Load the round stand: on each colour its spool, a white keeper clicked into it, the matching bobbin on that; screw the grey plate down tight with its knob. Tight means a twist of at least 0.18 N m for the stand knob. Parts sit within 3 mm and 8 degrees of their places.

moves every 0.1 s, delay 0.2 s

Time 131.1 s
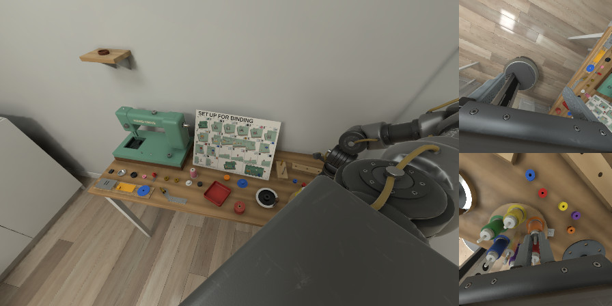C547 R596664346500600500583500556014e629551319 L392568249500600500499500600110e375486188

R500491500e505501493
R500486499
R500483500500500500523
R504481503
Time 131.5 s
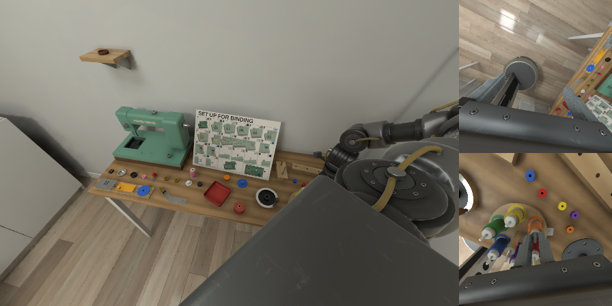C547 R596662346500600500583500556014e630551317 L392568249500600500499500600110e375486188

R511481508499500499500
R523488515497500498500
R533496521496500497500
R542505523495500497500
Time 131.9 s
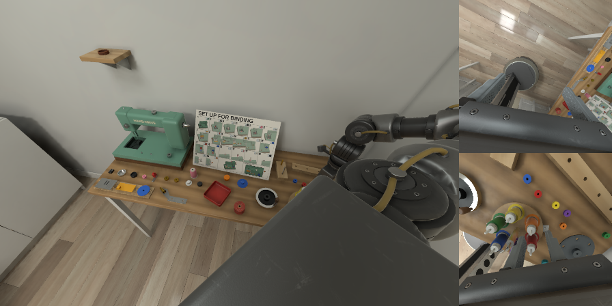C547 R599654348500600499583500556037e632549313 L392567249500600500499500600110e376486188

R547512522495500496500e492506516
R550516518495500496500e491508517
R550518515495500496500
R551520509495500496500
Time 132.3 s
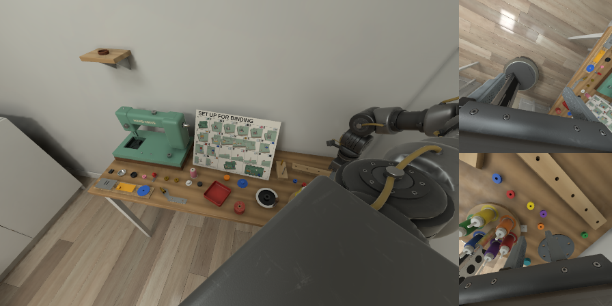C547 R616657357505600492583500556037e630549317 L392568249500600500499500600110e375486188

R552521504495500496500
R551522500495500496500
R550523497495500496500
R548523493496499496500
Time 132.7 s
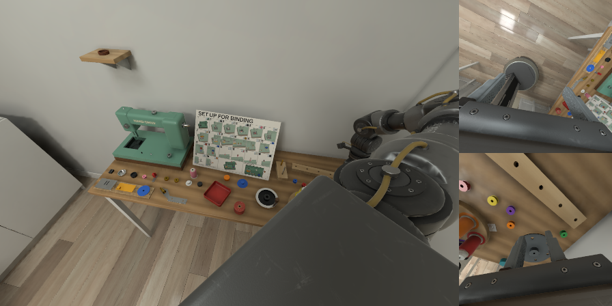C547 R637666360509598484583501556037e625553326 L392568249500600500499500600110e375487188

R543522491496499496500
R533519491e487525511
R521515493499500498500
R512509494
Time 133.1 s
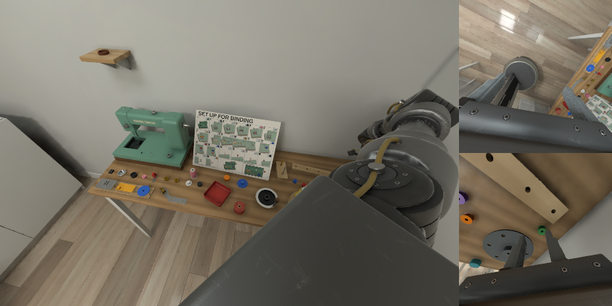C547 R655675358514596478583501556037e616560336 L392568249500600500499500600110e375487188

hold
R500500500500500500500
hold
hold
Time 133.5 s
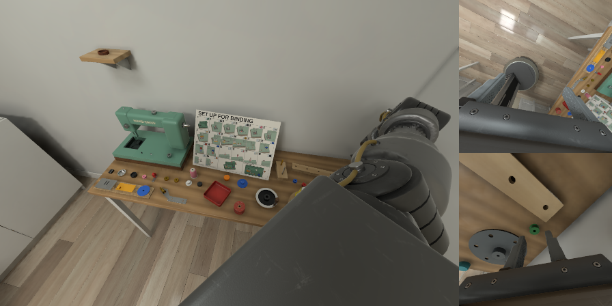C547 R659678356515596478583500556037e614565338 L392568249500600500499500600110e375486188

hold
R500507500
R499514500
R499516500
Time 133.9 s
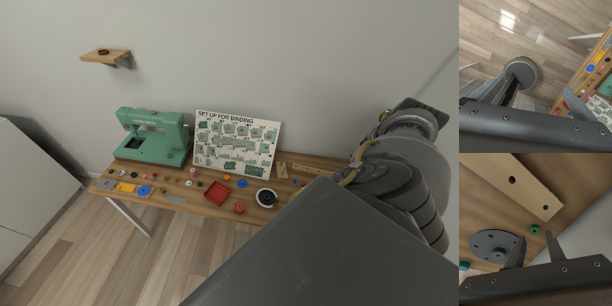C547 R659678356515596477583500556037e614566338 L392568249500600500499500600110e375486188

R500513500
R500507500
R500503500
hold
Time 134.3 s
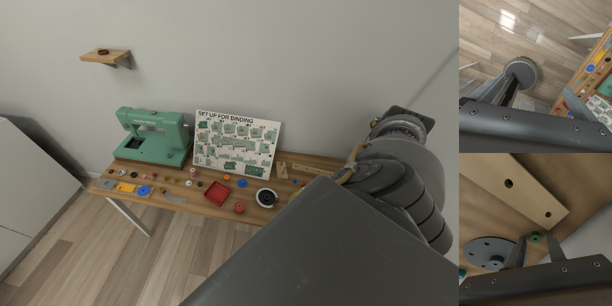C547 R659684356515596477583500556037e612571338 L392568249500600500499500600110e375486188

R500500500500500500473
hold
hold
hold
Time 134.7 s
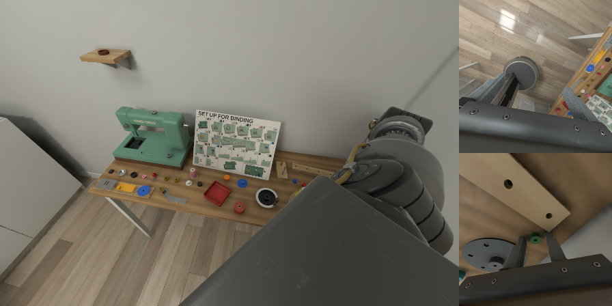C547 R659684356515596477583500556030e612572339 L392568249500600500499500600110e375486188

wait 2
R500499500
R500495500
R499490500
R496481501
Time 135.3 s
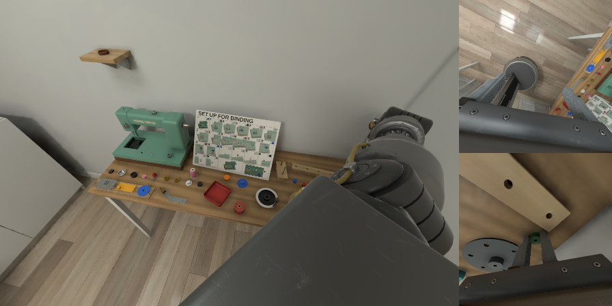C547 R659684356515596477583500556019e612572339 L392568249500600500499500600110e375486188

R491473501500501500500
R479466502500502500500
R466464503500503500500
R456467503499503500500
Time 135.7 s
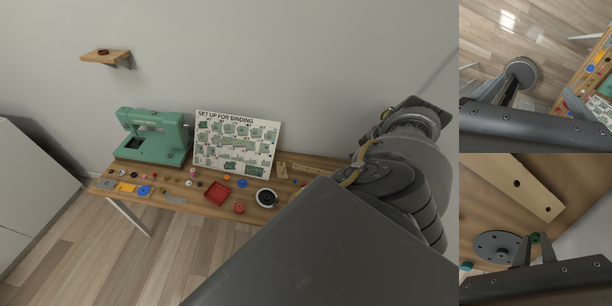C547 R657675357515596477583500555019e615564337 L392568249500600500499500600110e375486188

R452471503499504500500
R449477501499505500500
R447480499499505500500
R445483496499505501500
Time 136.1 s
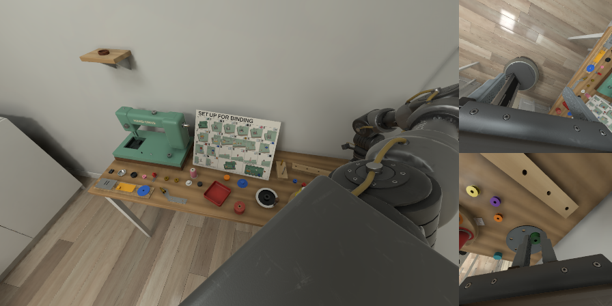C547 R639662358515596477586499551019e621553331 L392568249500600500499500600110e375486189

R446486493500505501500
R445488490500505500500
R446490488500505500500
R447492485499505500500
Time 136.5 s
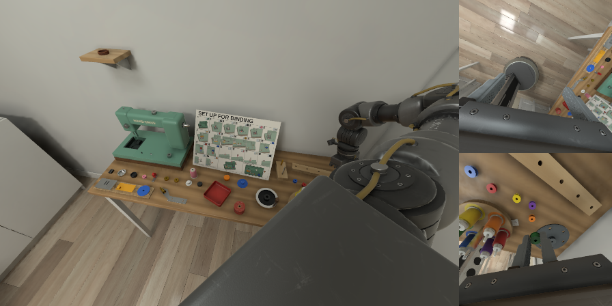C547 R617656356513596476589500546019e623550329 L392568249500600500499500600110e375486188

R447494483499505501500
R447495479499505501500
R450498477500505501500
R452502475500504500500
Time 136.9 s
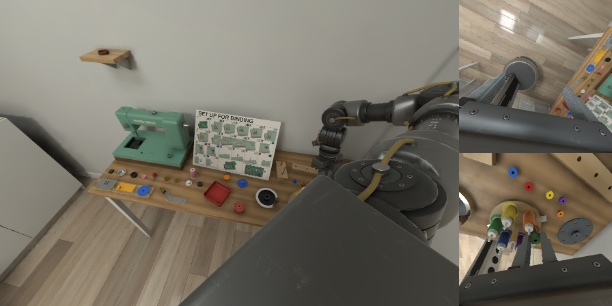C547 R595653350511596475592500539019e621551331 L392568249500600500499500600110e375486188

R457506476499504500500
R469510482499503500500
R481512488
R492509494500501501500
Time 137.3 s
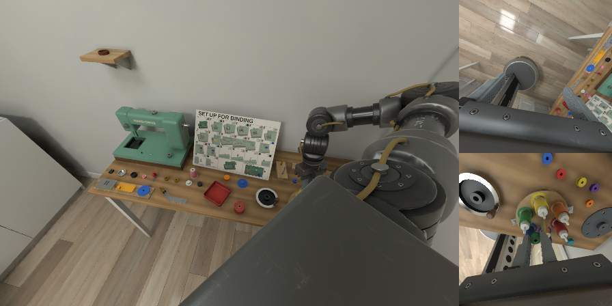C547 R577654341510596474594500534019e617554337 L392568249500600500499500600110e375486188

hold
hold
hold
hold
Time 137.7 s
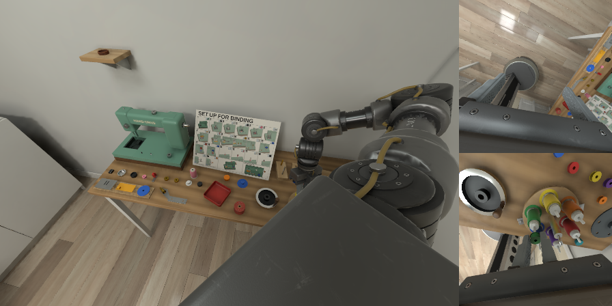C547 R574657338509596474594500533019e614556339 L392568249500600500499500600110e375486188

R500501501
R500503501
R500504500
R500505500
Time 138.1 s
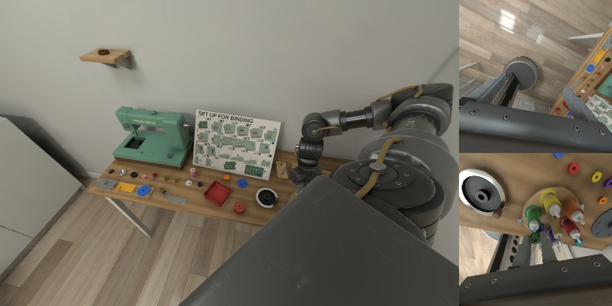C547 R574657338509596474594500533019e614556339 L392568249500600500499500600110e375486188

R500506500
R500506500
R499506500
R500506500
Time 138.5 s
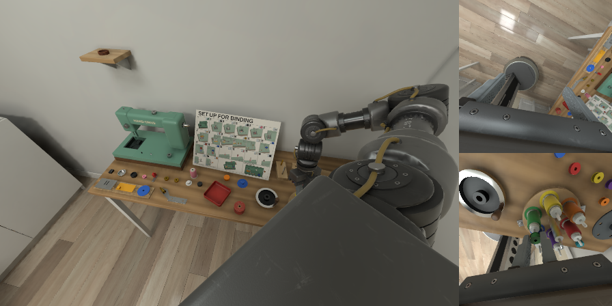C547 R574659339509596474594500533019e614557340 L392568249500600500499500600110e375486188

R500505499
R500505499
R500506500
R500506500
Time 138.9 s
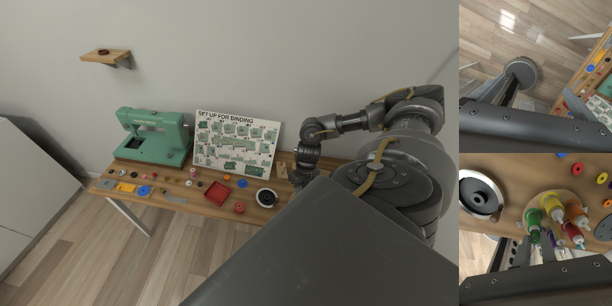C547 R573661338509596474594500533019e613558340 L392568249500600500499500600110e375486188

R500504500
R500502500
hold
hold
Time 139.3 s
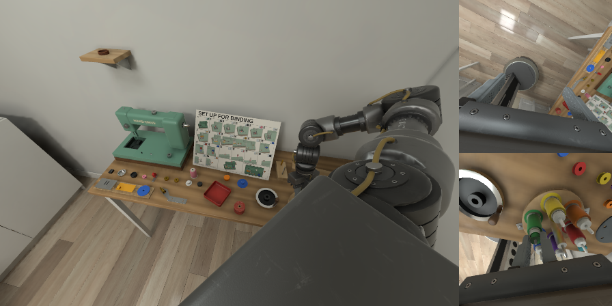C547 R574664338509596474594500533019e612559341 L392568249500600500499500600110e375486188

R500500500500500500510
hold
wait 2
R500499500
R500493500
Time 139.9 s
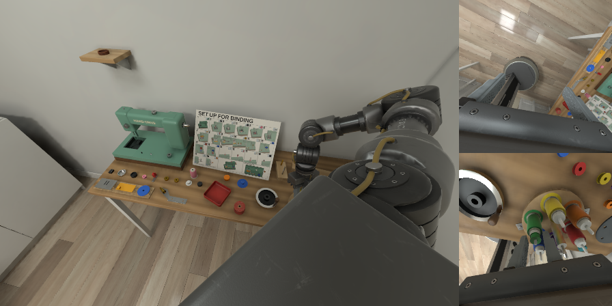C547 R574664338509596474594500533029e612559341 L392568249500600500499500600110e375486188

R498486500500500500508
R492479501501500500500
R484477501
R469479502502500500500
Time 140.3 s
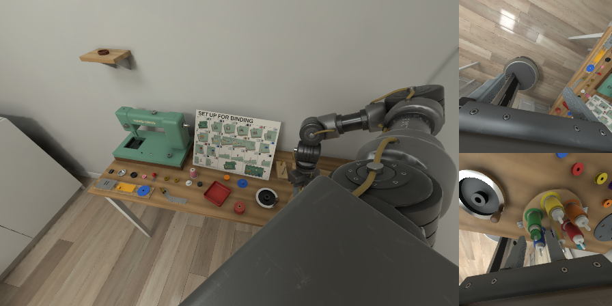C547 R573660339509596474594500533037e613558340 L392568249500600500499500600110e375486188

R455484503503500501500e476506522
R446489503504500501500
R442493502504500501500
R442498497504500502500e451509531
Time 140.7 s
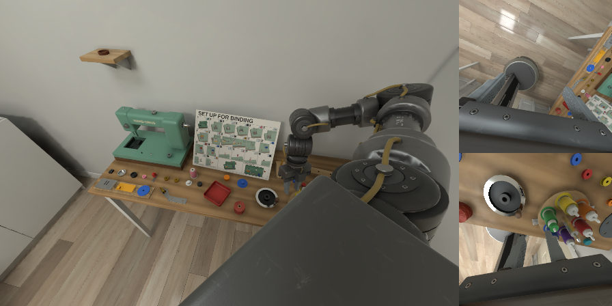C547 R559652340508597478594500533037e608558345 L392567249500600500499500600110e375486188

R442501495504500502500e446502531
R443502493504500502500e441494530
R444503491504500502500e436491527
R444504489505500502500
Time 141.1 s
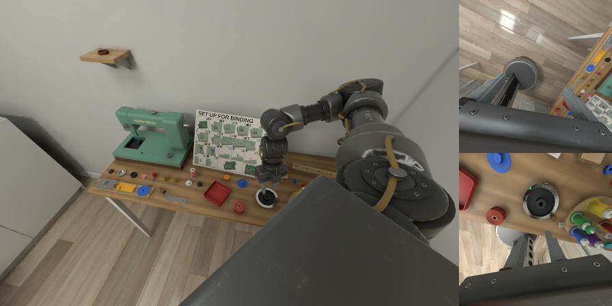C547 R535651339506598484594500533037e589561357 L392568249500600500499500600110e375486188

R445504487505500501500
R445505483504500502500e433506510
R446506481504500502500e428500505
R447507479504500502500e427499500
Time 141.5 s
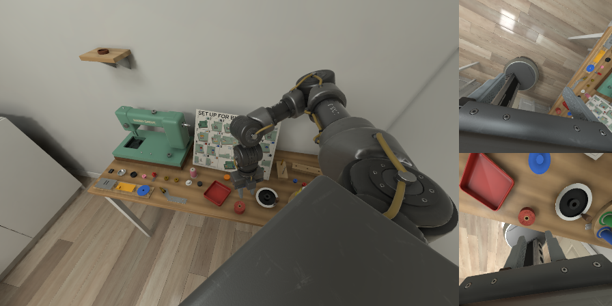C547 R513652334504599490594499533037e562560366 L392567249500600500499500600110e376486188

R449507478504500502500
R451506476504500502500
R455505476504500502500
R465504480503500501500
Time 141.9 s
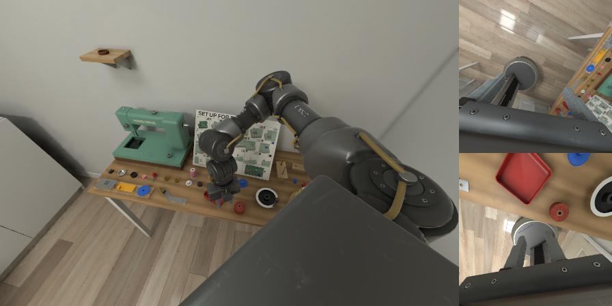C547 R491656326502600496595500533037e533561367 L392568249500600500499500600110e376486188

R475503486502500501500e465497489
R488502493
hold
hold
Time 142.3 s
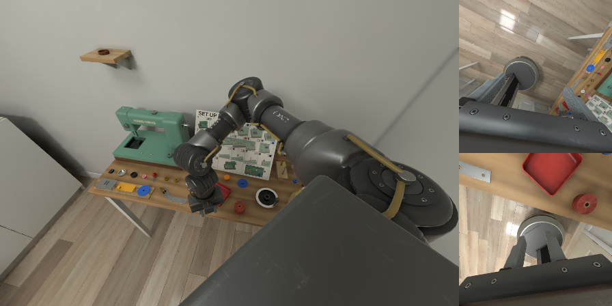C547 R478658318500600500595500533037e513564362 L392568249500600500499500600110e376486188

hold
hold
B501500499
B507500494
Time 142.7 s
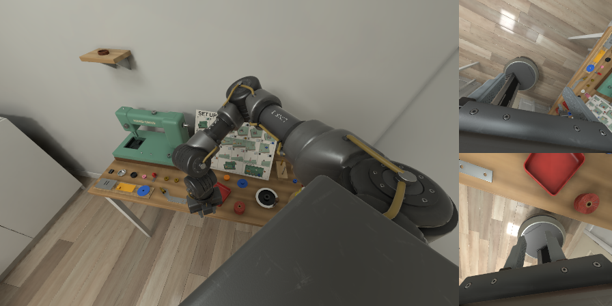C547 R478658318500600500595500533037e511563361 L392568249500600500499500600110e375486188

B519500484
B533499472
L497502507 B544498460
B553498453
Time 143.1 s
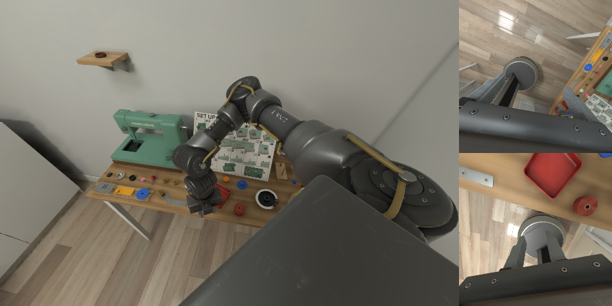C547 R477657319500600500595500533037e510563362 L392567249500600501499499600110e376487188

B559497451
L502499501 B563497447
B562497448
B559497452
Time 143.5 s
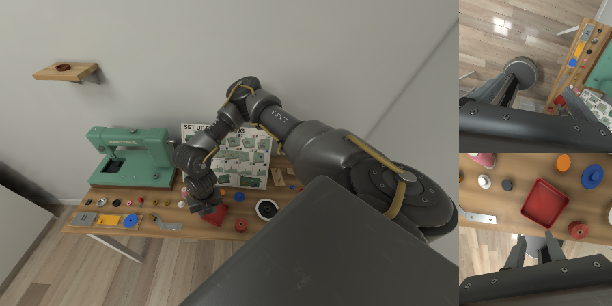C547 R478658318500600500595500533037e511563359 L392568249500600500499500600110e379487183

R501500500 B553497456
L501499499 B543498465
B531499476
L503498495 B517499487
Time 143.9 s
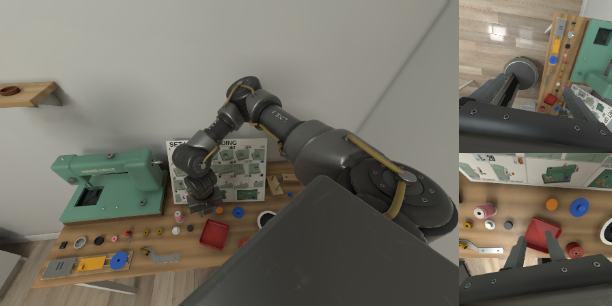C547 R478658318500600499595500533037e512563359 L393568249500600500499500600110e378486184

L503498493 B505499494
B499499493
L501499496 B499499484
B500499472
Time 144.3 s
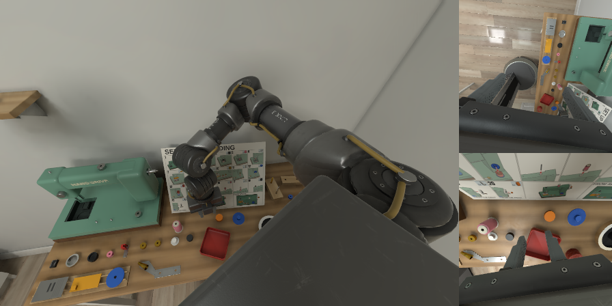C547 R478658318500600499595500533037e512563361 L392568249500600500499500600110e376486188

R500501503500500500500 B500499464
R500501503 B499499456
L502499501 B499499448
B499499439
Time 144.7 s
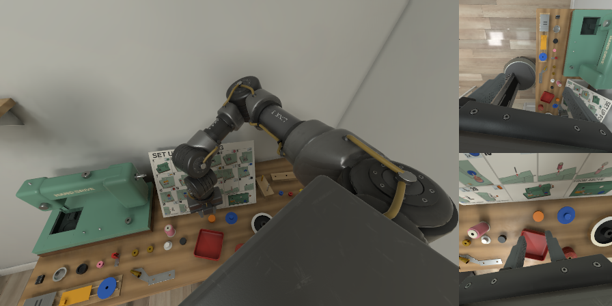C547 R478658318500600500595500533037e510563361 L392568249500600500499500600110e376486186

B499499434
B499499429
R501501501 B498499424
B498499422
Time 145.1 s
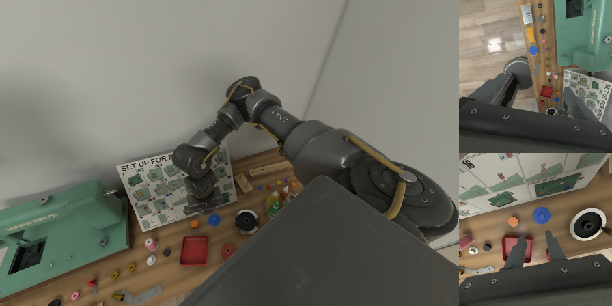C547 R478658318500600500595500533037e508563362 L392567249500600500499500600110e376486185

B498499419
R501499499 L502499499 B499499417
B498499417
B498499418
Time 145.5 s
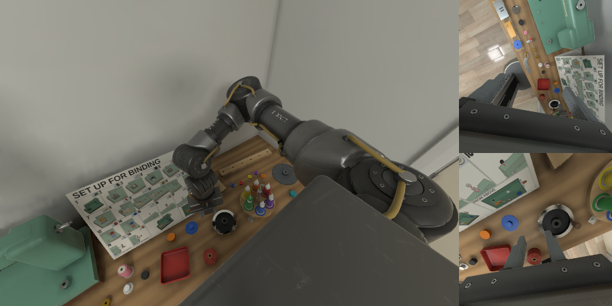C547 R478658318500600500595500533037e508563361 L392568249500600500499500600110e376486185

B498499421
B499499425
B498499430
B498499436
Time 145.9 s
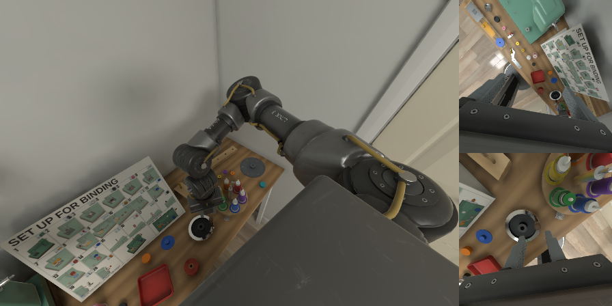C547 R478658318500600500595500533037e508563361 L393568249500600500499500600110e377486185

B498499441
B499499448
B499499458
R499500500 L499500499 B499499467
